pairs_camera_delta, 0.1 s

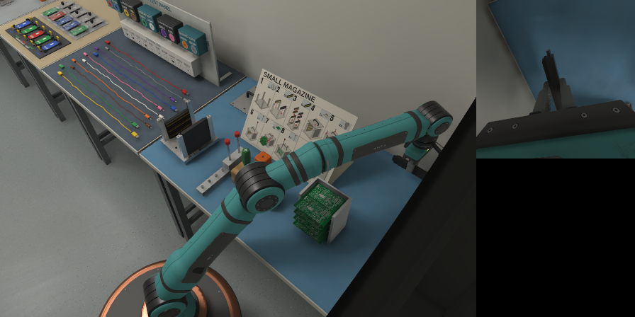R 589 28 1280, 9 65 76, -74 55 -39, 17. Base. Camera 1142, -8 -65 -76

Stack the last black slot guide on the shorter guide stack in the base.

position x=-52 y=-53 z=-37 rotation rx=+0.0 ry=-0.1 rz=+0.1 grip=-17 | base forward=+0 left=+0 turn_left=+0.0
